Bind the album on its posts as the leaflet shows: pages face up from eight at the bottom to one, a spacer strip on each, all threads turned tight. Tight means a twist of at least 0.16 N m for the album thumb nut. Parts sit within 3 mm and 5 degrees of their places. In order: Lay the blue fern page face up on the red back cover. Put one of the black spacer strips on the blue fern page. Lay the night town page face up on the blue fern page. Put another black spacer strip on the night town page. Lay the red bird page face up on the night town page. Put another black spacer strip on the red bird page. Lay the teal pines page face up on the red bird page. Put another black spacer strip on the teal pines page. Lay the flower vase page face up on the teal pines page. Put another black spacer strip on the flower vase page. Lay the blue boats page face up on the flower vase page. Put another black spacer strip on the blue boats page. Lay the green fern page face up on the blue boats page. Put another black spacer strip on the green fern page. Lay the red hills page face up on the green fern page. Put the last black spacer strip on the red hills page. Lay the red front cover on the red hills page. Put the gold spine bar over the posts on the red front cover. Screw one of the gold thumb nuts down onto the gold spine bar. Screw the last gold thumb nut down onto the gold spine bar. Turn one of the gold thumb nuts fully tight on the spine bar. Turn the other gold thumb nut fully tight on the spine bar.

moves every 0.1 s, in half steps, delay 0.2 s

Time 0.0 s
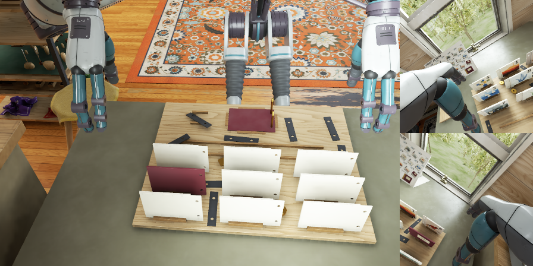C544 R447610390499600500495500400119t521486652i530630654m506630655e387614493 L577624399499600500504500600119t522514652i530370654m506370654e685604455

hold
Li499500500m500502500
Li497500500m500524498
Li495500500m500553482
Li494500499m502565454
Li495500499m503547449
Lm502520465
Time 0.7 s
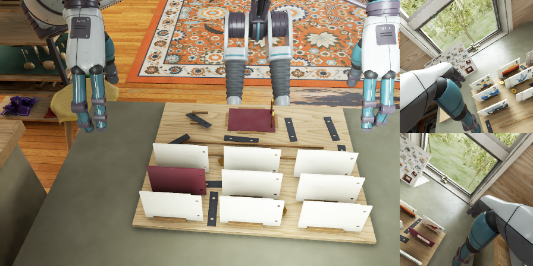C544 R447610390499600500495500400119t521486652i530630654m506630655e387614493 L577624399499600500504500600108t522514652i527370653m506399650e685604455

hold
Lm500502492
Lm500500494
hold
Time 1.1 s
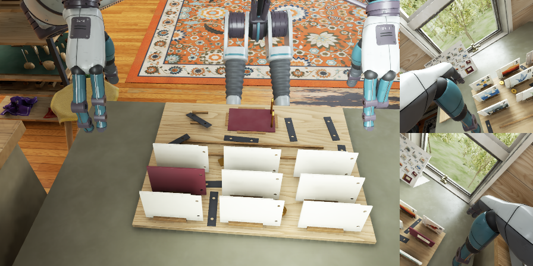C544 R447610390499600500495500400119t521486652i530630654m506630655e387614493 L577624399499600500504500600083t522514652i522376654m508445599e685604455

B496499499
B485498497
B470497494
B456495492
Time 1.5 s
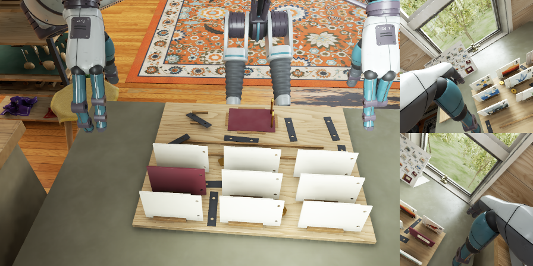C544 R447610390499600501495501400119t521486652i530630654m506630655e386614494 L577624399499600500504500600083t522514652i522376654m508445593e685604455

B446494490
B441494489
B441494489
B446494490
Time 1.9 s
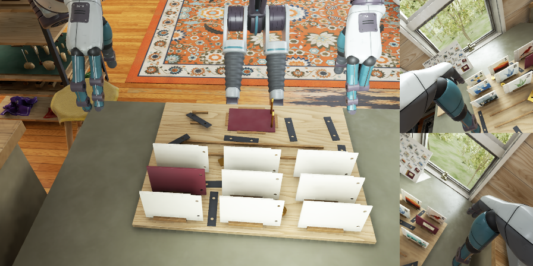C544 R442610410499600501493501400119t521486652i530630654m506630655e384614514 L572624415499600500507500600083t522514652i522376654m508445593e682604469

B454495492
B466496494
B480497496
hold
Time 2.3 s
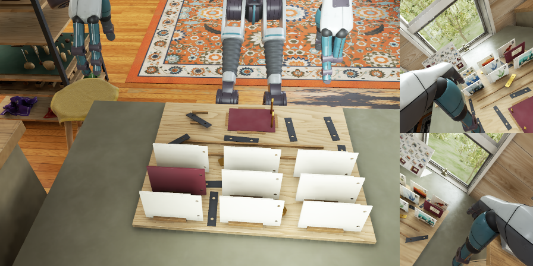C544 R436610438500600500490500401119t521486652i530630654m506630655e381614543 L567623439500600500510500600083t522514652i522376654m508445593e677604489

hold
hold
hold
hold
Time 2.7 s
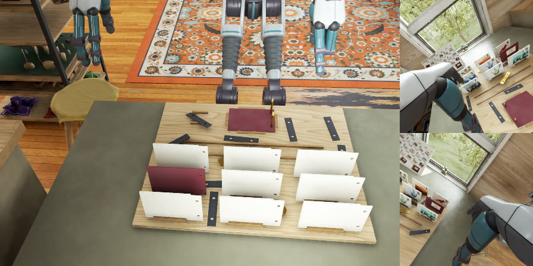C544 R435610443500600500489500401119t521486652i530630654m506630655e380614550 L565623444500600500510500599083t522514652i522376654m508445593e676604493

hold
hold
hold
hold
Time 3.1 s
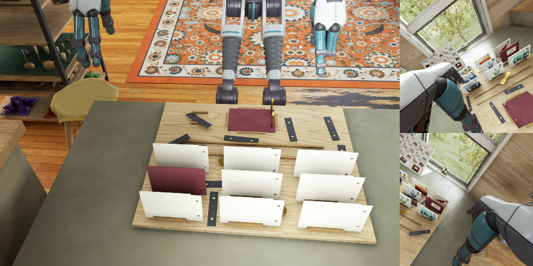C544 R435610443499600500489500401119t521486652i530630654m506630655e381614549 L565623444499600500510500599083t522514652i522376654m508445593e676604493

hold
hold
hold
hold
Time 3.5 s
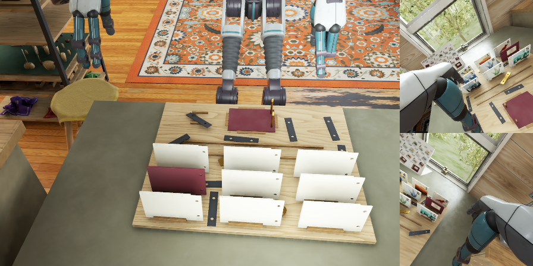C544 R435610443499600500489500401119t521486652i530630654m506630655e381614549 L565624443499600500510500599083t522514652i522376654m508445593e676604493

hold
hold
hold
Le505486502
Le510466505
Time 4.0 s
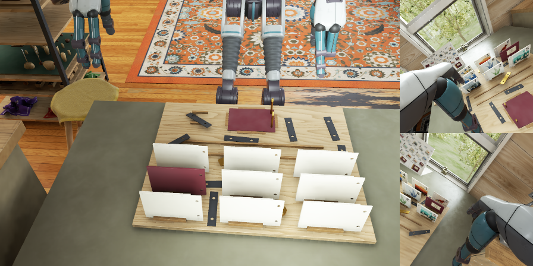C544 R435610443499600500489500401119t521486652i530630654m506630655e381614549 L565624444499600500510500599083t522514652i522376654m508445593e676604493

Le513456506
Le511454507
Le509454507
Le512454509
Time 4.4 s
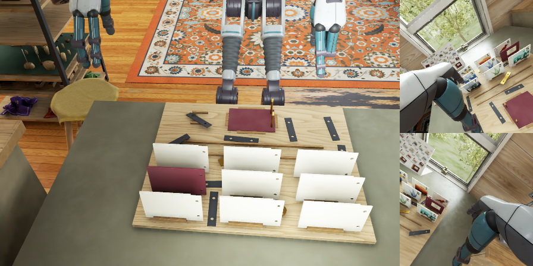C544 R435610443499600500489500401119t521486652i530630654m506630655e381614549 L565624444500600500510500599083t522514652i522376654m508445593e678599493

Le512458509
Le505456507
Le507458508
L502500499e507470508
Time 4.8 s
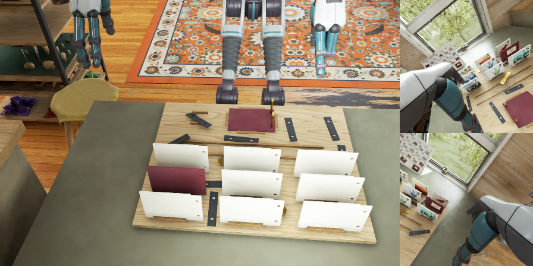C544 R435610443499600501489500401119t521486652i530630654m506630655e381614549 L565624444500600500510500599083t522514652i522376654m508445593e680589495

hold
hold
L500500500
hold
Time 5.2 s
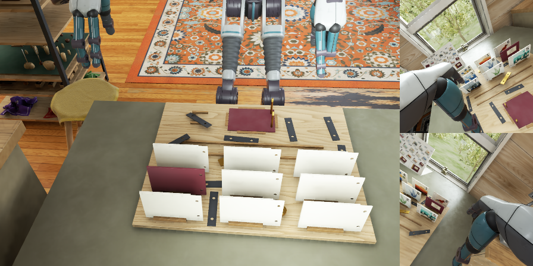C544 R435610443500600500489500401119t521486652i530630654m506630655e381614549 L565624444500600500510500599083t522514652i522376654m508445593e681583496

hold
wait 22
R506504494499500498500t500501500i500499500m500499500 L503506501500504500500t500499500i499501500
R515508488500500494500t500504501i500496501m500495500 L504514501500510500500t500496501i499505500
R524512483499500492500t500507501i500493501m500492500 L509518501500514500500t500493501i500507500
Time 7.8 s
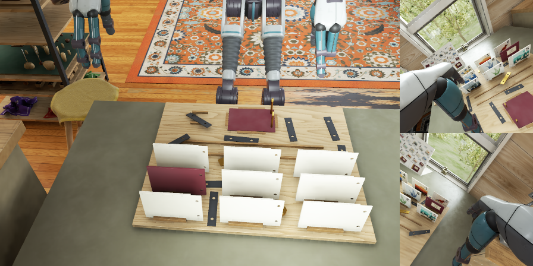C544 R435610443500600500489500401119t521486652i530630654m506630655e381614549 L565624444499600500511500599083t522514652i522376654m508445593e681583496

R527514480499500492500t500509501i500491501m500490500 L511520500500516500500t500491501i500507499
R530518476498500490500t500510500i500490500m500490500 L511524500500518500500t500490500
R531518474498500488500t500511500i500490500m500490500 L511528502500522500500t500489500i500505499
R534520471498500488500t500511500i500490500m500489500 L511530502501524502500t500489500i500507500
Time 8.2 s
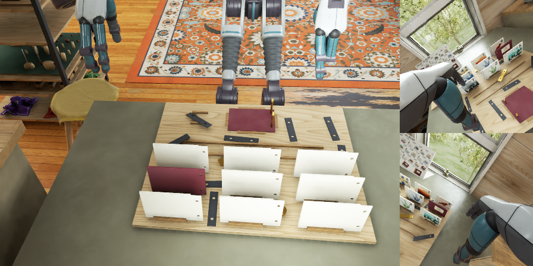C544 R440613439506600500489501401104t522496653i530620655m506620654e382616546 L567628444500600500521500598068t522505653i522387655m508445593e684585499

R534520471500500487500t500511500i500490500m500489500 L513530502501522502500t500489500i500510496
R536522470499500485500t500511500i500490500m500489500 L513530502500522500500t500491498i501511490
R536522470497500486500t500511500i500490500m500490500 L513530502500524500500t501490491i502510485e523508528
R537522472497500486500t500510500i500489500m500489500 L511530502501524502500t502489484i503508485e518506525
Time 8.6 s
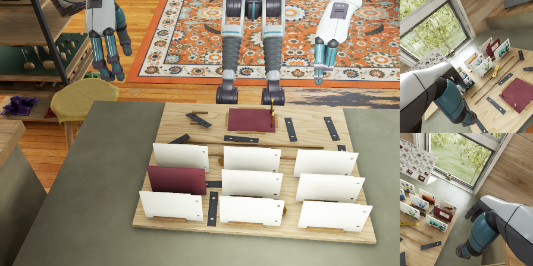C544 R448617433515599499489501401077t522509653i530606655m506607654e386621541 L570634444500600500538500593049t522491653i522398652m508445593e689589505

R535520473497500486500t500509500i500489500m500489500 L511530502501524502500t502491483i502508491
R537522472497500486500t500509500i500489500m500489500 L513532502500524500500t501493489i502509496
R536522470499502485500t500509500i500489500m500489500 L513530502500524500500t500493495i501509499
R536522470499502485500t500509500i500489500m500489500 L513530502501522502500t500491499i501505500
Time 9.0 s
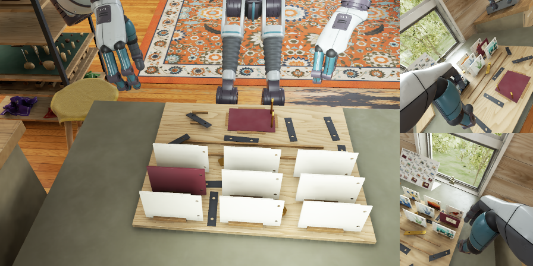C544 R456622426525597498489500401051t522522653i530592655m506593655e389626537 L572641445500600500554500584029t524477636i525410636m508445593e693591510

R536520470498500488500t500510500i500493500m500495500 L513530502501522502500t500492499i500503500
R536520470498500488500t500509500i500495500m500495500 L513530502500524500500t500496500i499500500
R536522470497500486500t500502499i500495499 L511530502500524500500t500502499i500505498m500500499
R536524470497500486500t501510497i500490497m500493498 L511532502500524500500t500503500i500501500m501500500
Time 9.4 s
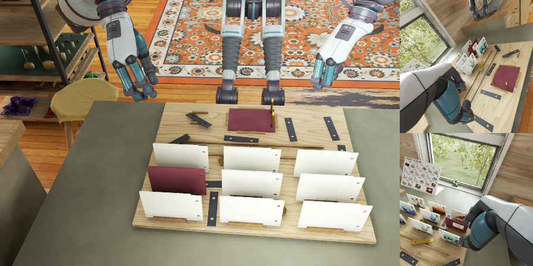C544 R465626420535594497489501401028t522533653i530581655m506582655e394631533 L575647445500600500568500574016t524468633i526417635m508445593e696594515

R537524472499500485500t500501500i500499500m500499500 L513530502500524500500t500499500
R537522472499500485500t500503500i500499500m500499500 L513530502501524502500t500498500i500502500
R537522472497500486500t500508498i500496499m500498499e529532485 L513532502503522501500t501493498i501507498m500500496
R536522470498502488500t499499500i500503500m500501500 L511530502502522499500t500498500i500499500m499500500
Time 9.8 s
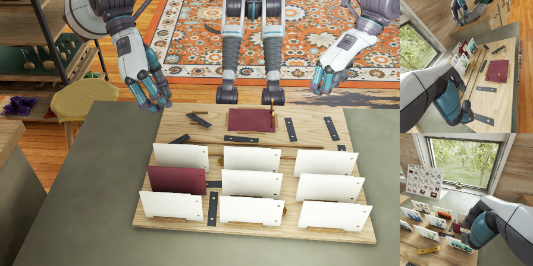C544 R473631413544590496489501401017t522539652i530575654m506577654e399637529 L577654445500600499580500560016t524468633i526419635m509446593e698596517

R536522470498502488500t499497501 L511530502500524500500
R536522470497500486500 L511530502500524500500
R536522470497500486500 L513530502500524500500e500502500
R537522472497500486500 L513530502500524500500
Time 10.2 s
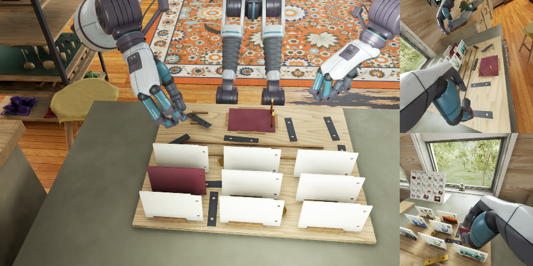C544 R481635407552585495489501401018t521539652i530577654m506578654e405643525 L580660446500600500589500545012t524465633i526419635m508446592e698598519

R537522472499500485500 L513530502500524500500
R536524470499502485500 L511530502502524499500
R536522470497502486500 L511530502502522499500
R537524472498500488500 L511532502500522500500
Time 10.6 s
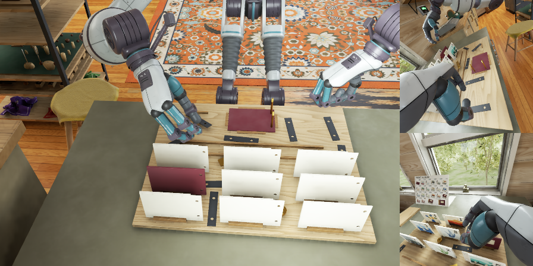C544 R489640401561579494489501401020t521538653i530578654m506578654e411648522 L583667446500600500596500528013t524465633i526418635m508446593e698599519

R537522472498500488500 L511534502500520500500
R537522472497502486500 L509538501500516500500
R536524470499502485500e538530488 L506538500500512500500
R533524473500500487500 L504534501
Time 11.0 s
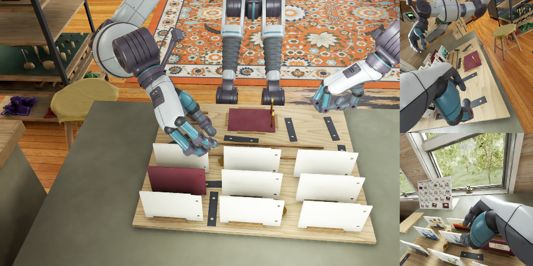C544 R498645394568573493489501401020t521538653i530578654m506578654e418653519 L585674447500600500599500513013t524465633i526418635m508446593e697602518

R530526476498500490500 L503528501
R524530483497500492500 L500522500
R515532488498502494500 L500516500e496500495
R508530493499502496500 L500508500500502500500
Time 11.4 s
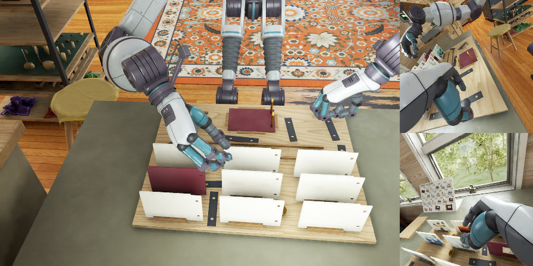C544 R505650389574566493489501401020t521538653i530578654m506578654e425658517 L586681447500600500600500509013t524465633i526418635m508446593e696605517

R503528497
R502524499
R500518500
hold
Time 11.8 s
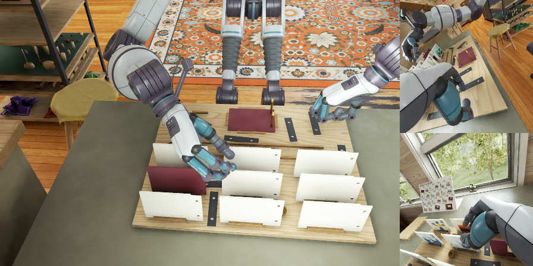C544 R507656387576565492489501401020t521538653i530578654m506578654e428661518 L586682447500600500600500508013t524465633i526418635m508446593e696605516

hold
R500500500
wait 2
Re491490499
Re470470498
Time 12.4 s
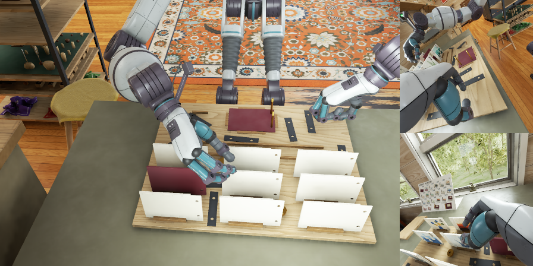C544 R507658387576565492489501401020t521538653i530578654m506578654e428662519 L586682447500600500600500508013t524465633i526418635m508446593e696605516

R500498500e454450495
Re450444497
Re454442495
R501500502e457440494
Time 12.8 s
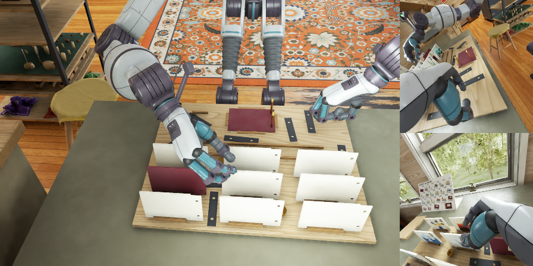C544 R507658387576565492489501401020t521538653i530578654m506578654e422656518 L586682447500600500600500508013t524465633i526418635m508446593e696605516

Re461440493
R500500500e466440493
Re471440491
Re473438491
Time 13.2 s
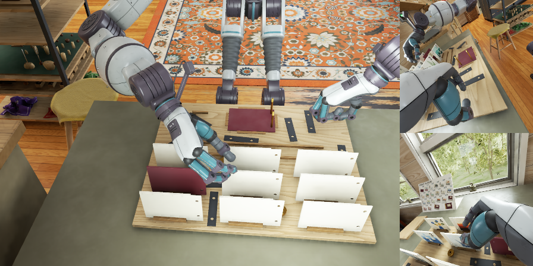C544 R507658387576565492488501401020t521538653i530578654m506578654e413644517 L586683447500600500600500508013t524465633i526418635m508446593e696605516

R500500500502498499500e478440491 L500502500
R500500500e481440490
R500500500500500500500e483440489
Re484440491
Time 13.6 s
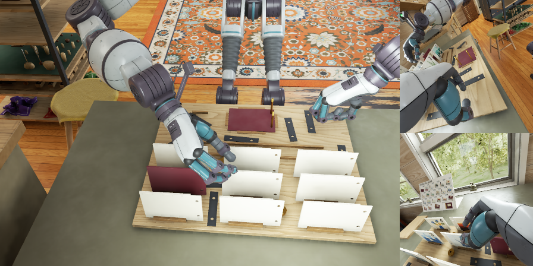C544 R507658387576564492489501401020t521538653i530578654m506578654e407631515 L586683447500600500600500508013t524465633i526418635m508446593e696605516

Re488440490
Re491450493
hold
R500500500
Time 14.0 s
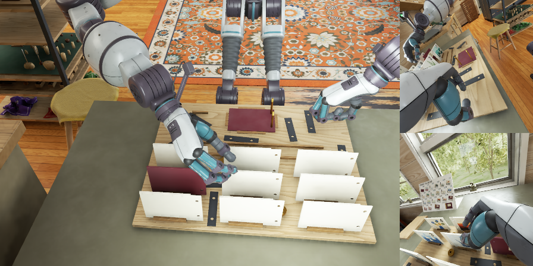C544 R507658387576564492489501401020t521538653i530578654m506578654e404618513 L586683447500600500600500508013t524465633i526418635m508446593e696605516

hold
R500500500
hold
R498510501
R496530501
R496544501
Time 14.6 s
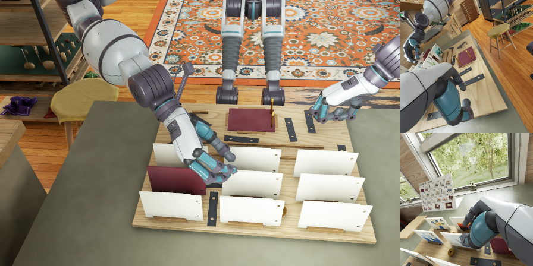C544 R507658387576564492489501401020t521538653i530578654m506578654e404615512 L586683447500600500600500508013t524465633i526418635m508446593e696605516

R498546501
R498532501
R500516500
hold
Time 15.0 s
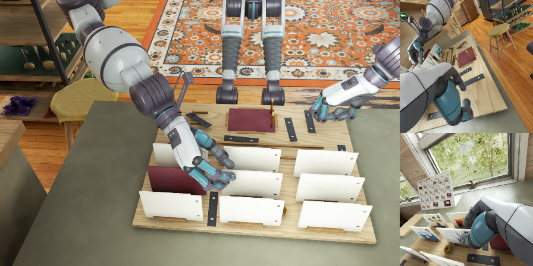C544 R506666388576564492489501401020t521538653i530578654m506578654e404619513 L586683447500600500600500508013t524465633i526418635m508446593e696605516

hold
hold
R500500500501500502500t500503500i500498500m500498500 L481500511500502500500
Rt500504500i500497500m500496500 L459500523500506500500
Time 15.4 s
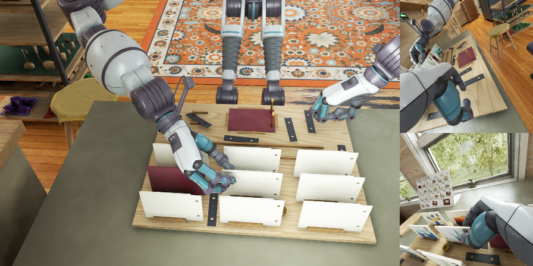C544 R506668388576564492489501401020t521538653i530578654m506578654e405620513 L586683447500600500600500508013t524465633i526418635m508446593e696605516

Rt500504500i500497500m500496500 L447502530499510498500
Rt500504500i500496500m500496500 L445502531499510498500
Rt500503500i500496500m500496500 L453500528500508500500e483502476
Rt500503500i500496500m500496500 L465500521500506500500e487498481
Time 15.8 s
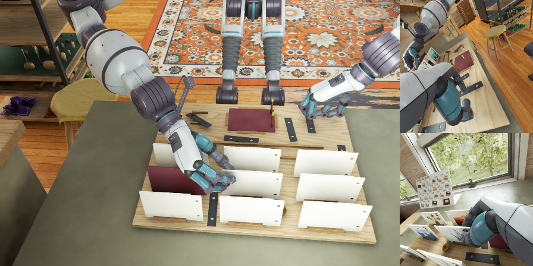C544 R506668388576565492489501401012t521542653i530575654m506574654e405619513 L577683452501600500600499503013t524465633i526418635m508446593e694606513

Rt500503500i500496500m500496500 L481498511
Rt500503500i500496500m500496500 L495500504
Rt500504500i500496500m500495500
R500498500t500499500i500496500m500501500
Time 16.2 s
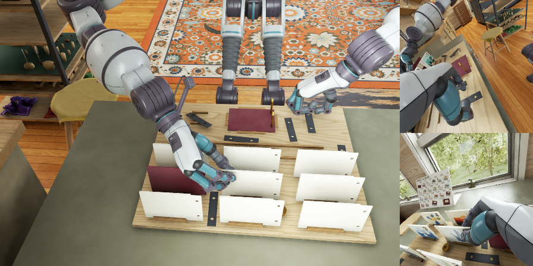C544 R506668388576565492489501401004t521546653i530570654m506570654e405619513 L571683455501600499600499499013t524465633i526418635m508446593e691607509

R500480500t500503499i500499499m500499499
R501458502502500499500t501509497i500497498m500497498
R501430508510502498500t502514495i500494497m500495498
R502412516521502499500t502514495i500492497e490446495
